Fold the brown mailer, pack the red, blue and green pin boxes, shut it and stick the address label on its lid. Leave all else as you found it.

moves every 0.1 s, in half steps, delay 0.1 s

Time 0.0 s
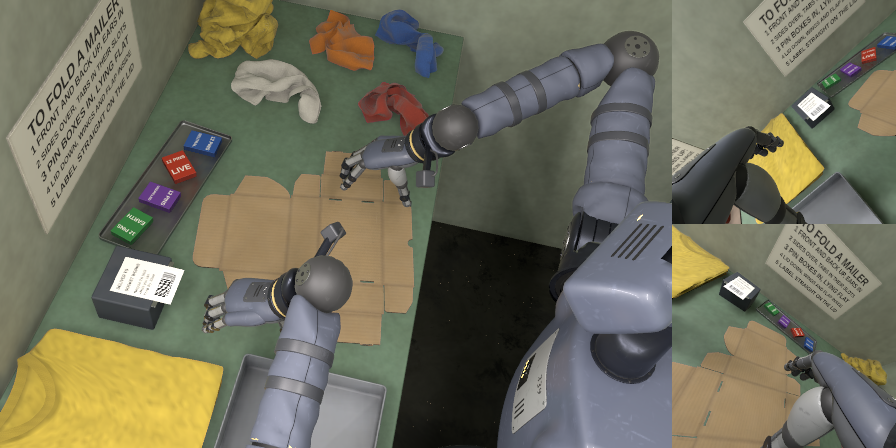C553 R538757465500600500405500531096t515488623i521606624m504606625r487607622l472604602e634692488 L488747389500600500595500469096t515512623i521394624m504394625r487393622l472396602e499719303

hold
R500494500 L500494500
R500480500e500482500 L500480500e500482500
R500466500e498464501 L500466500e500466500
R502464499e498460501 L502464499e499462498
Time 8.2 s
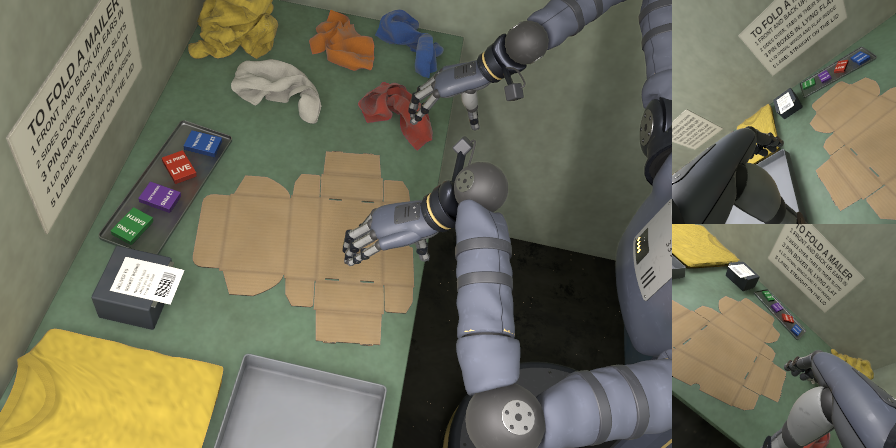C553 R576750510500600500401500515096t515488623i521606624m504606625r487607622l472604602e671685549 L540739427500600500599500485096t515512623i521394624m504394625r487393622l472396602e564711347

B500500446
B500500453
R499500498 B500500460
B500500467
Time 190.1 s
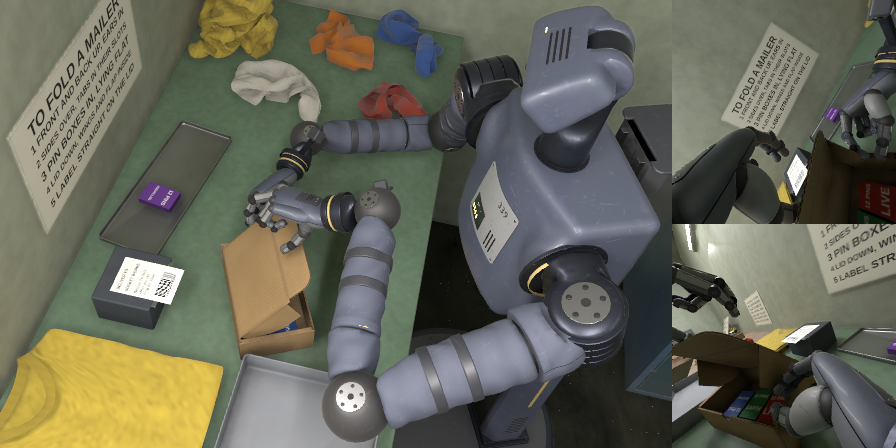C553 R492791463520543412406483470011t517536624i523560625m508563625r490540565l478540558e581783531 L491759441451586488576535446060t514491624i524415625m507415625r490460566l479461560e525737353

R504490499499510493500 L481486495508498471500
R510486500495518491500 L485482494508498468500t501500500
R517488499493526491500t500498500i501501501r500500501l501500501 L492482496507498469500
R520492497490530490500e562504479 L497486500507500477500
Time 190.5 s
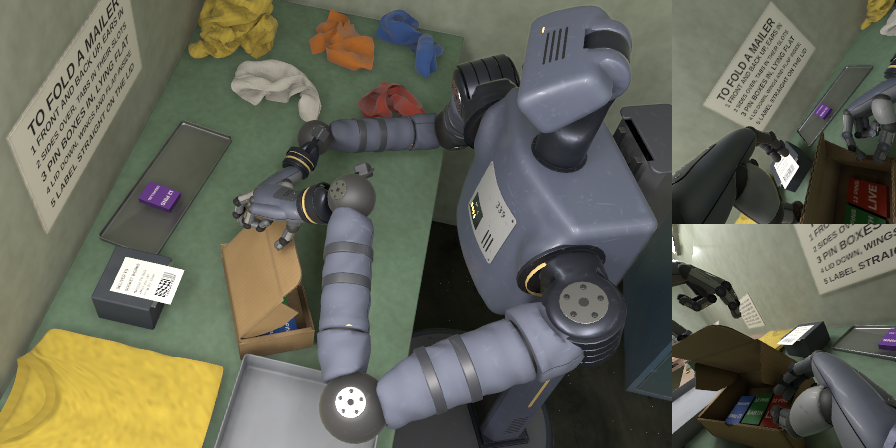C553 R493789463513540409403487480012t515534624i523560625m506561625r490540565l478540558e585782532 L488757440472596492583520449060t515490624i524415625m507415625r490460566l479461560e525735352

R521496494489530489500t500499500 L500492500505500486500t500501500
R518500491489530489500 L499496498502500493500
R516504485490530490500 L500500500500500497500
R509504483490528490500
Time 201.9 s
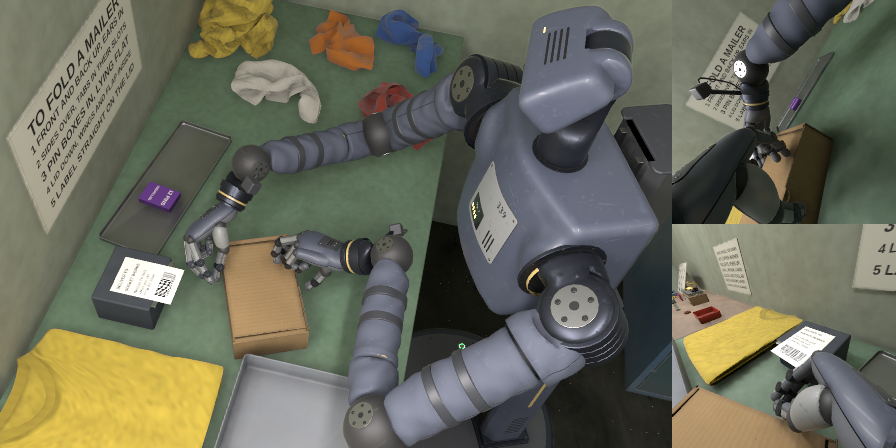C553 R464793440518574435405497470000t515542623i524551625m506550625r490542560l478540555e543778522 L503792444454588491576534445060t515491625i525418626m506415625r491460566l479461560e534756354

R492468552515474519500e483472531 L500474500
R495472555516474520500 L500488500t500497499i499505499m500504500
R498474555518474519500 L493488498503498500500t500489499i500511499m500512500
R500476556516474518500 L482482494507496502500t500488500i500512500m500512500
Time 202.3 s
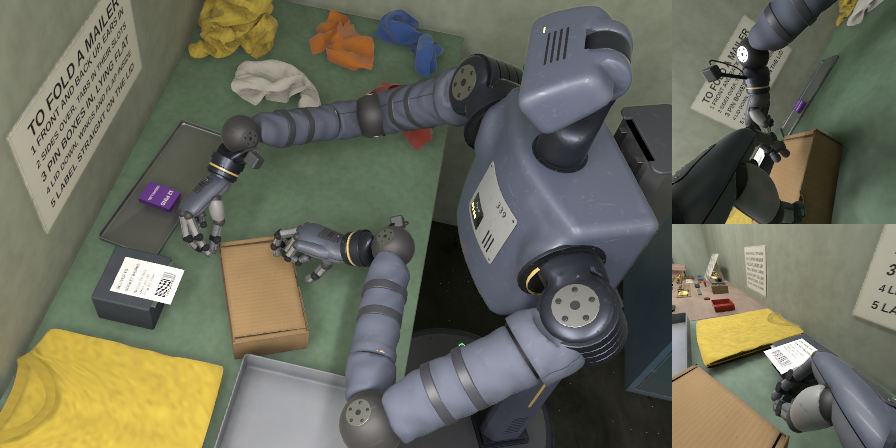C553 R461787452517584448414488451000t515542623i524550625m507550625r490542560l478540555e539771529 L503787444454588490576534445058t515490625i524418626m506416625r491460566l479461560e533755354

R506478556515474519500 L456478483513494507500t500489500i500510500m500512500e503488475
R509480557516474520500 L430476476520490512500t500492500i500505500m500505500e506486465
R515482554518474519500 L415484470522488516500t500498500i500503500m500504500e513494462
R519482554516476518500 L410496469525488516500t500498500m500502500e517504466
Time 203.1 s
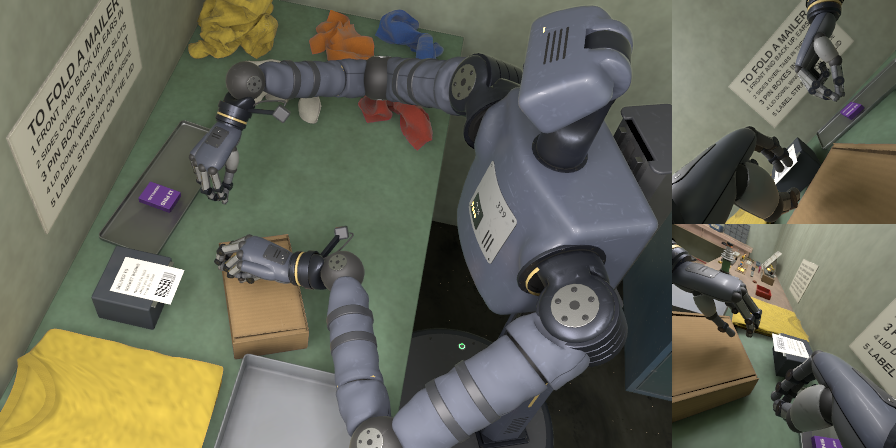C553 R467779477505597475444482419000t515542623i524550625m507550625r490542560l478540555e543759545 L473783434440580507574559468025t515473624i523434625m506433625r491460565l479461559e537754344

R542492534514478515500t499500500i500501500m500501500r500499501l501500501 L424530478521490514500l500500501e514530515
R537496524513482513500t499495501i501506501m500506501r500500502l501499502 L442534484519492511500e513530520
R523498513506488508500t499492501i501510501m500510501r500501503l501499504 L468522495511494507500e508520517
Rt500493501i500508500r500501503
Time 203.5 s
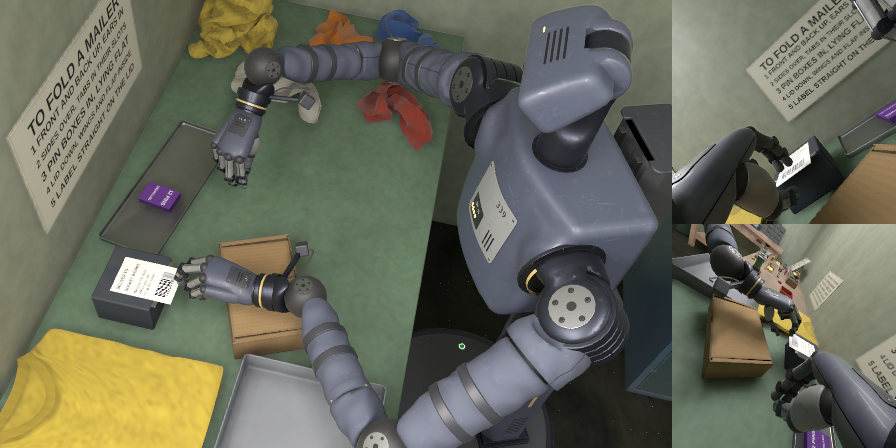C553 R476777486495599487462486409000t515539624i524554626m507554625r490541562l479539557e551753553 L455789429432572514570570485026t515473624i523433625m506432625r491459566l479461560e540760347

Rm500505500r500500502l500500502 L500500500501500502500
hold
Rr500499501
R502500499
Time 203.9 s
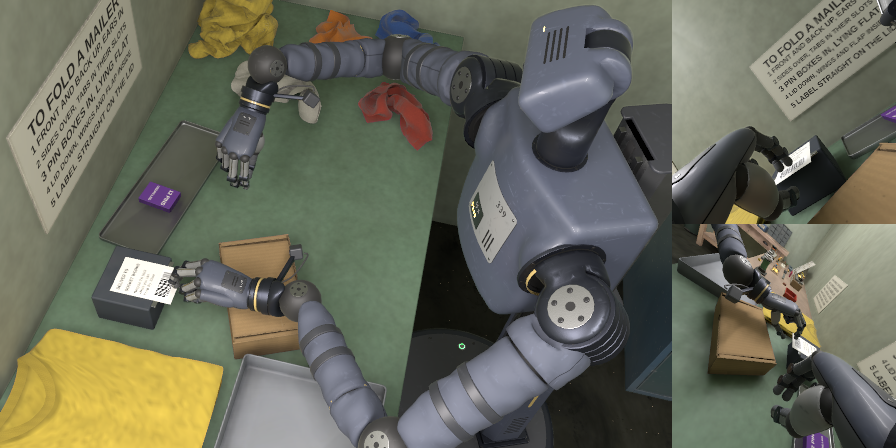C553 R476777486495599487463486408011t515534624i524560625m507560625r490541565l479539559e551753553 L455789429431571515569571486026t515473624i523432625m506432625r491459566l479461560e541761347

Rr500499501
L503498500
hold
L503498500
hold
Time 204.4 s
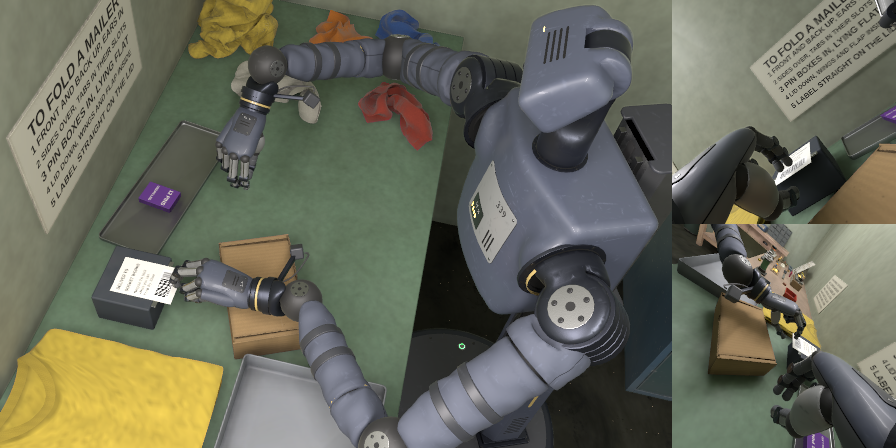C553 R476777486495599487463486408012t515534624i524560625m507560625r490540566l479539559e551753553 L455789429431571514569571486026t515473624i523432625m506432625r491459566l479461560e541761347

hold
L490502500
L481506502
L475506504
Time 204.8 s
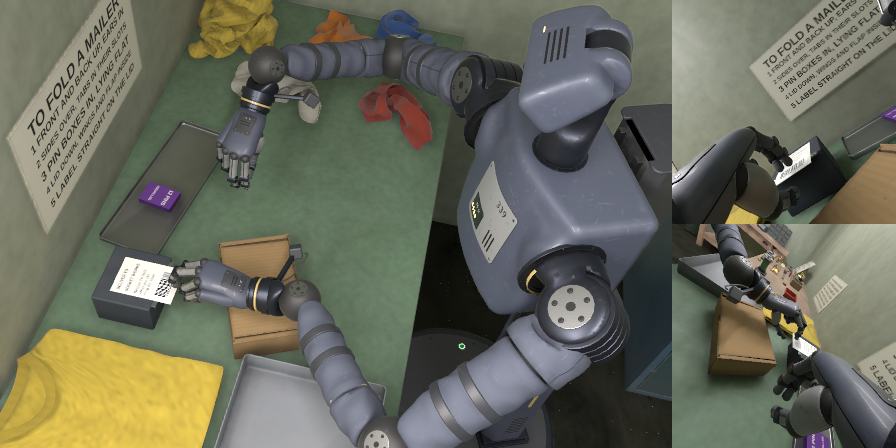C553 R476777486495599487463486408012t515534624i524560625m507560625r490540566l479539559e551753553 L454789430431571514569571486026t515473624i523432625m506432625r491459566l479461560e540761347

L474504505t500496500i500503500m500504500
L475502504t500495500i500504500
L481502502i500504500m500504500
L490500500t500496500i500504500m500504500
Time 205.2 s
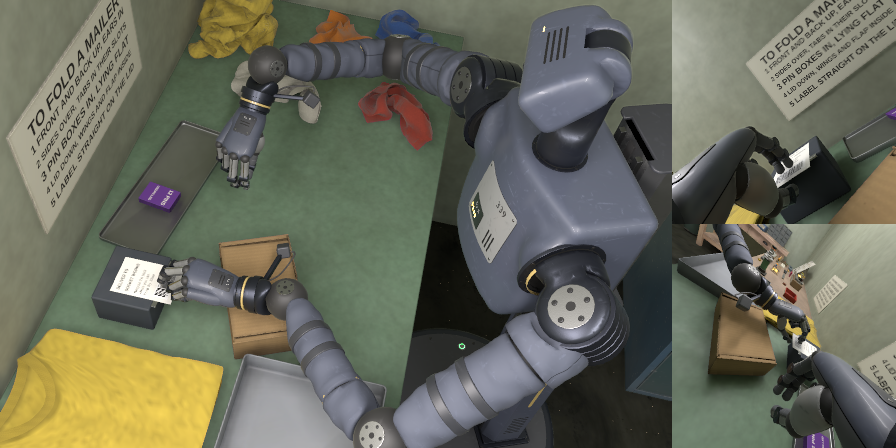C553 R476778486495599487463486408012t515534624i524560625m507560625r490540566l479539559e551753553 L448790431431571515569571486019t515469624i523436625m506436625r491459566l479461560e539761350

Lt500496500i500504500m500504500
L500500500i500504500m500504500
L500500500497498500500t500496500i500505500m500505500
Lt500496500i500505500m500505500
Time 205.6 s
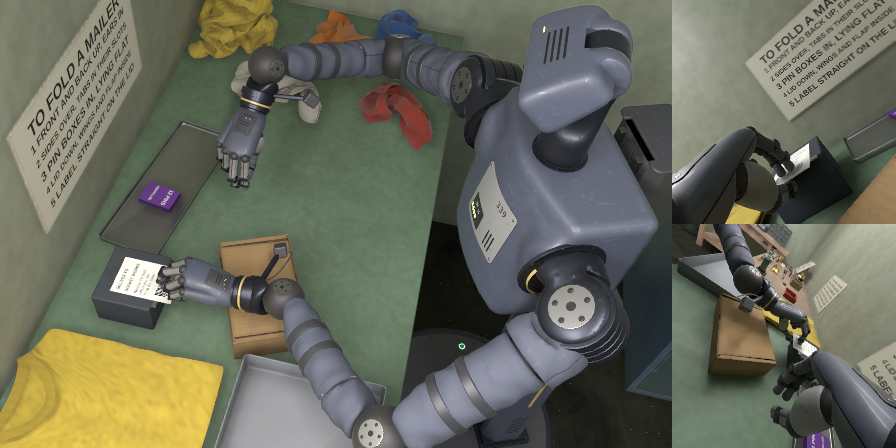C553 R476777486495599487463486408012t515534624i524560625m507560625r490540566l479539559e551753553 L447790431431571514569571486010t515465624i523440625m506440625r491459566l479461560e538760351

L500500500500500500500i500505500m500499500
Lt499500500i500502500m500501500
Lt501487495i499506497m499507497r500500499l500500499
Lt503474488i497513494m499513494r499500497l501500497
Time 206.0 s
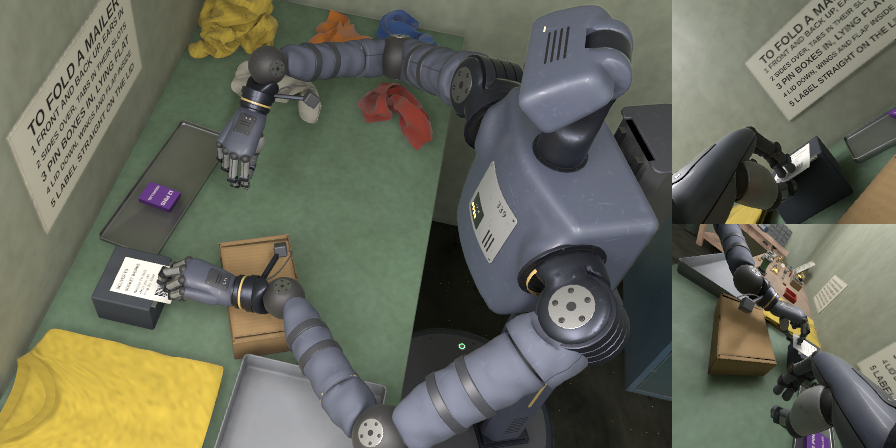C553 R476777486495599487463486408012t515534624i524560625m507560625r490540566l479539559e551753553 L447790431431571514569571486007t515464625i524443626m506442626r491459566l479461560e538760351

Lt505466482i497517492m499518490
L502504499t504472486i497518492m499519490r500500497l501499497
L504502499t504475488m501519490r500500497
L513488497t503476487l500500498e496488488
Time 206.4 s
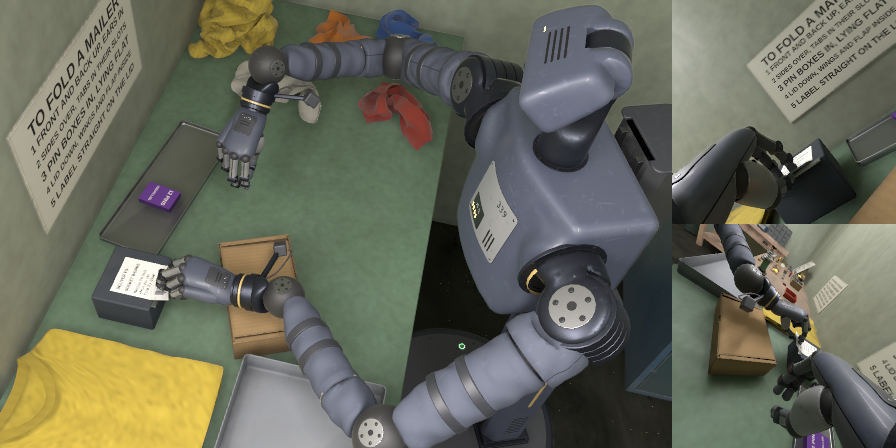C553 R476777486495599487463486408012t515534624i524560625m507560625r490540566l479539559e551753553 L447789430430570513569572486000t516456622i527445625m502444625r490459562l479460556e538760351

L524470499r500500497l500500498
L534452498i491517492m501516491l500500498
L533442494t501475487m501514492r500499497l500499498
L529444492e496476475
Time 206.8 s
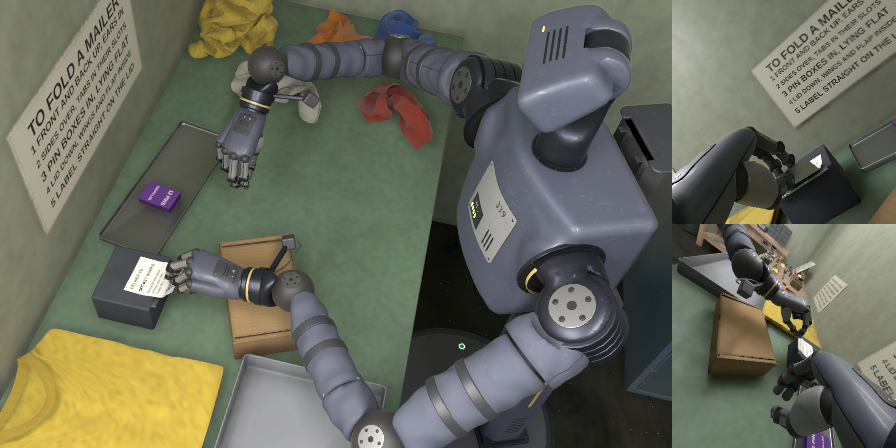C553 R477777486495599487463486408012t515534624i524560625m507560625r490540566l479539559e551753553 L453780430430571514569571486000t517457622i528448624m508447624r490459559l479460553e538757346

L525446493m497512492r500499498l500499498e494476477
L526446495e496478478
L529448495e498480481
L528452493t504474486i492514492m503515491r499499499l500499499e498482484
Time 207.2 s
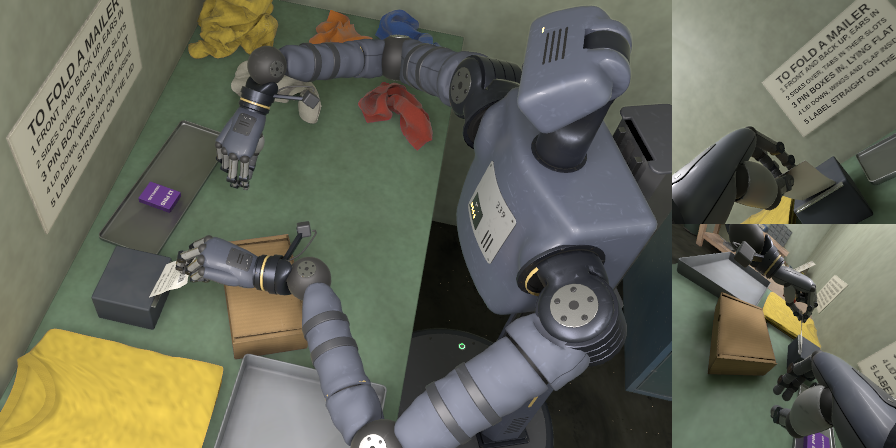C553 R476777486495599487463486408012t515534624i524560625m507560625r490540566l479539559e551753553 L459768428431571514569571486000t515457622i528449624m501447623r490458557l478459551e537752342

L523462494e499486488
L513478497
hold
hold
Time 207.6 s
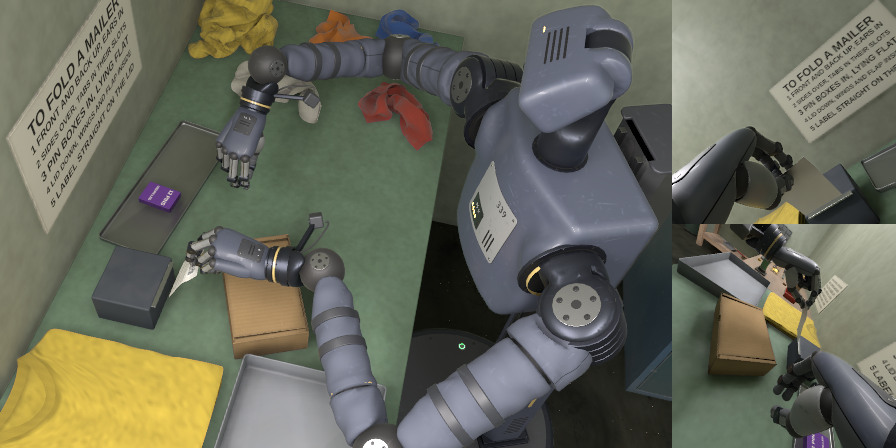C553 R476777486495599487463486408012t515534624i524560625m507560625r490540566l479539559e551753553 L462763428431571514569571486000t515457622i525448624m503447623r490458556l478458551e537750340

hold
R501500492502496499500 L508498501500512500500
R503500485503490500500 L517498502500522500500t504475487i495517491r500499500
R504500476506484501500 L523498500500530500500
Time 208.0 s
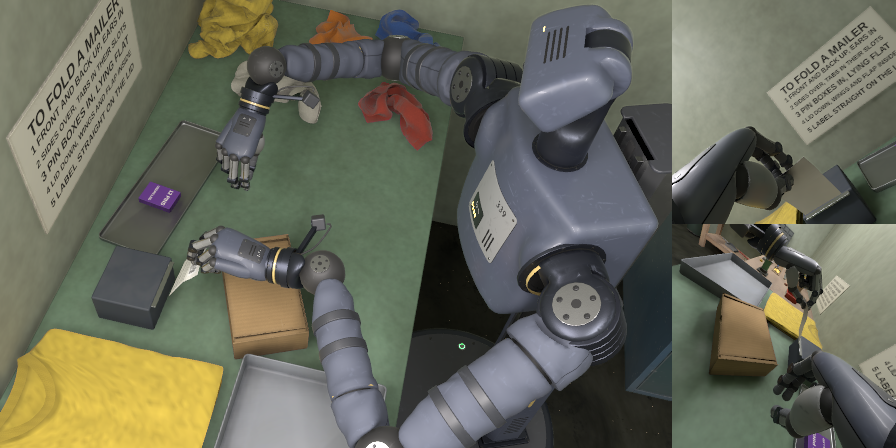C553 R476778485496599487465487407012t515534624i524560625m507560625r490540566l479539559e550753553 L463762428432571517568571482000t515457622i524447624m503447623r490458556l478458551e537749338

R506500475504482499500 L524498501500534500500
R506500475504482499500 L525496503502536499500i498516492m502513492e518474455
R506502475504482499500 L527496505502536499500e516470459
R505500473504484499500 L528496503500536500500e516472462
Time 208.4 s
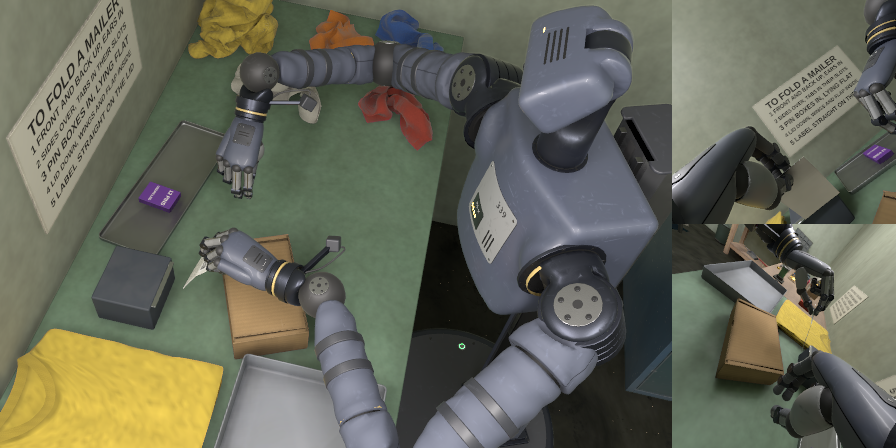C553 R478778479497600490477490403012t515534624i524560625m507560625r490540566l479539559e545755549 L469762429438571534562571465000t515457622i519446624m504449623r490457556l478458551e541745329

R505500473506484501500 L527496502501536502500t503475487i502516493m501511494e515474468
R507502474506482501500 L525500503503536500500
R506500475504482499500 L524502504502536499500t501475487i499517491m500509495
R506502475504482499500 L525506503500536500500t498474486i492517490m498509494
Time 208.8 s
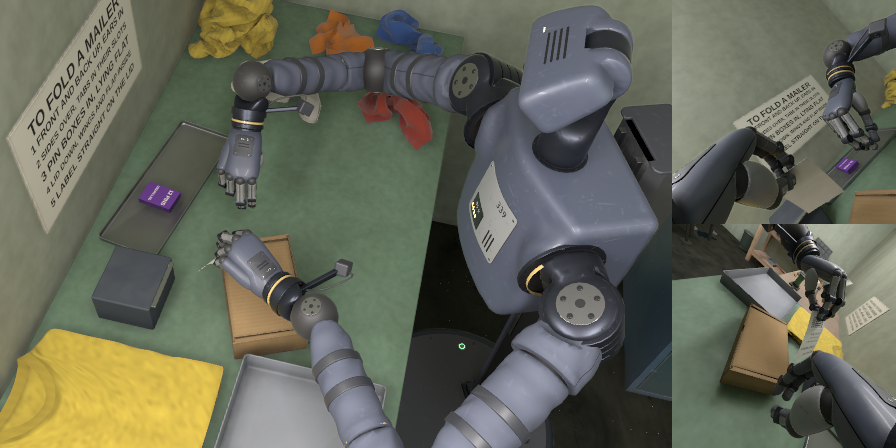C553 R479778473499600494492494400012t515534624i524560625m507560625r490540566l479539559e539756544 L476762431451570552549571449000t518457622i526448624m506448624r490457556l478458551e545739322

R506502475504482499500 L525506503501536502500
R506500472504482499500 L524506504503536500500t502475487i498516492m501512492
R506500475504484499500 L525506506503536500500
R504500476504484499500 L525508506503536500500t502475487m502513492
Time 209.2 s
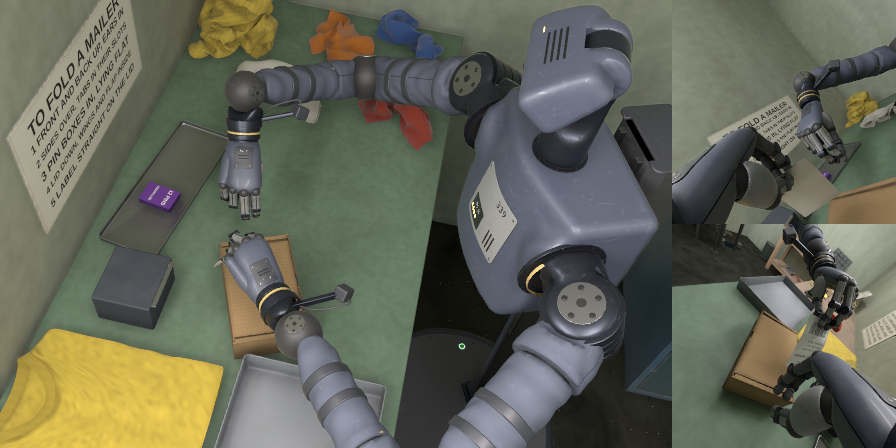C553 R480778468499600497504497400012t515534624i524560625m507560625r490540566l479539559e535757540 L481763432464569563535572440000t515457622i520447624m502448623r490457556l478458551e546737320

R504500479504486499500 L525510506501536502500i501516492m503513492
R505502486503490500500 L521512504501532502500
R502500493 L518514501503526500500t501476487m501510494
L513522500502516499500i499517491m499508496
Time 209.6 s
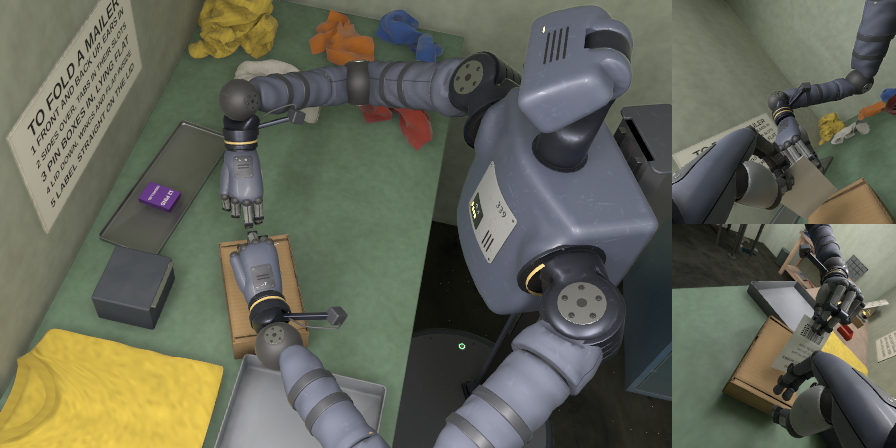C553 R481779465500600500513500401012t515534624i524560625m507560625r490540566l479539559e531757536 L487765434480568570518573434000t516457622i521446624m506449622r490457556l478458551e545737321

L506530498500506500500
L504534492500502500500
L503534488i495516492m500512493
L504536479503500500500
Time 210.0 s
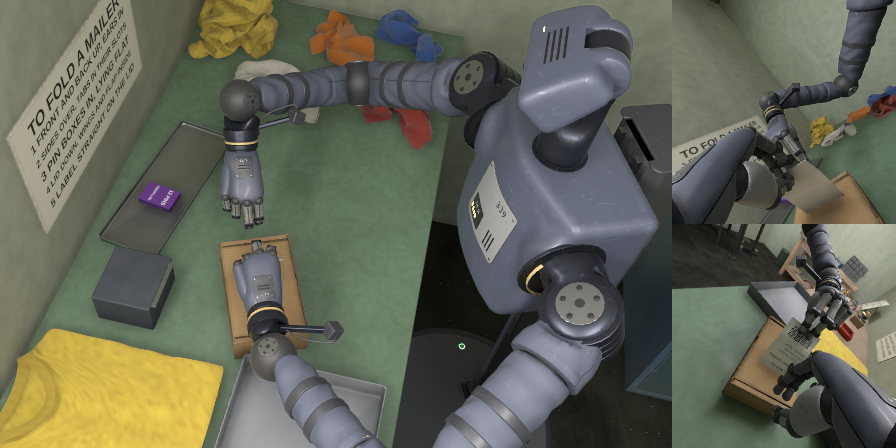C553 R481778465500600500513500401012t515534624i524560625m507560625r490540566l479539559e531757536 L488772433484568572515574434000t516457622i525448623m505447624r490457556l478458551e545740322

L506536475504500502500
L506534475504500502500
L504534476506500501500
L504534479506500501500
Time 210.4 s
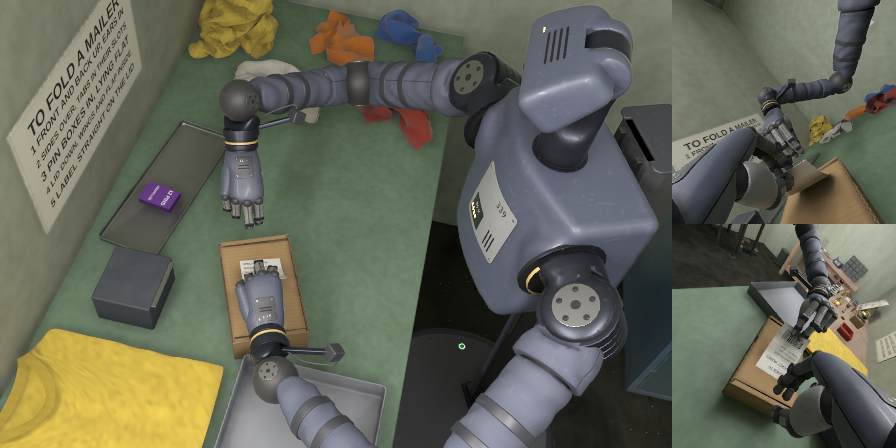C553 R481778465500600500513500401012t515534624i524560625m507560625r490540566l479539559e531757536 L489779428484566574514576436000t516457622i524448624m505447624r490457556l478458551e550746321

L504534482506500501500
L503528485506500501500
L503524488506500501500
L502514493
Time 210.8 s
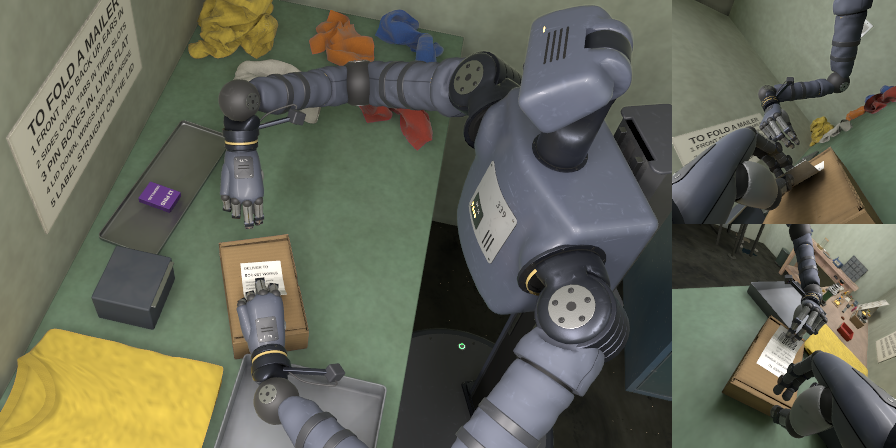C553 R481778465500600500513500401012t515534624i524560625m507560625r490540566l479539559e531757536 L490786424483562577513578439000t516457622i524448624m505447624r490457556l478458551e554752321

hold
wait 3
R503498500
R506496501
hold
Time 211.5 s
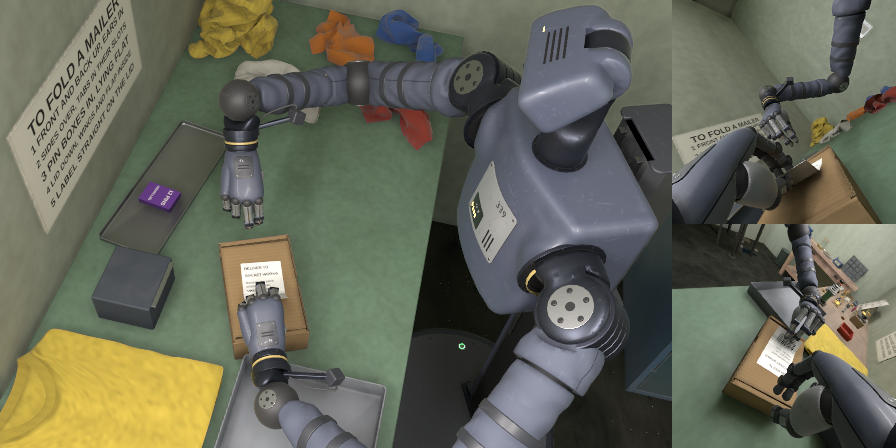C553 R481778465500600500513500401012t515534624i524560625m507560625r490540566l479539559e531757536 L490787423483561577513579440000t515457622i524448624m505447624r490457556l478458551e555754322

Lt499476488i495517491
hold
hold
R503504485
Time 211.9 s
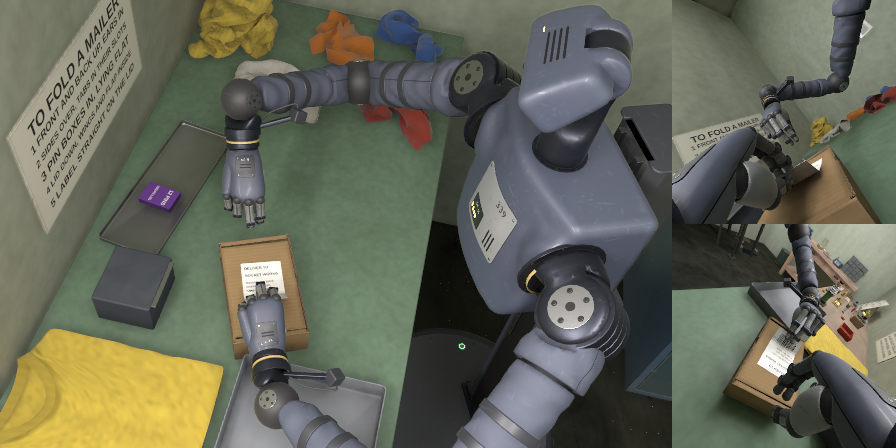C553 R482778465500600500513500401012t515534624i524560625m507560625r490540566l479539559e531757536 L490787423483561577513579440000t515457622i523448624m505447624r490457556l478458551e555754322

R508508461
R511512443
R514516433
R516524429
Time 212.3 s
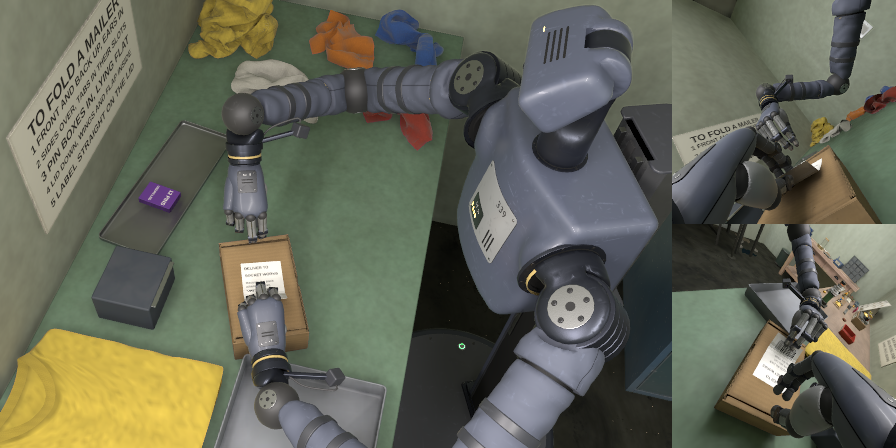C553 R484780456500600500513500401012t515534624i524560625m507560625r490540566l479539559e529759533 L490787423483561577513579440000t515457622i523448624m505447624r490457556l478458551e555754322

R515530432
R511534449500500500500
R507536469
R505532483
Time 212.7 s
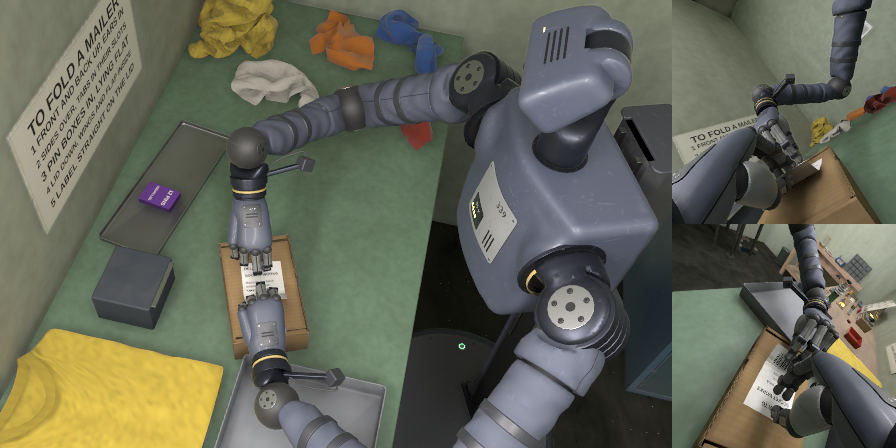C553 R487787443500600500513500401012t515534624i524560625m507560625r490540566l479539559e527764524 L490787423483561577513579440000t515457622i523448624m505447624r490457556l478458551e555754322

R502526493 Lt500477489i497515492
R500518500 Lt499488496i498507497m500506497
R500514503 L500500500t501500500i501500500m500499500
R498514501 Lt501502500i502499500m500498500
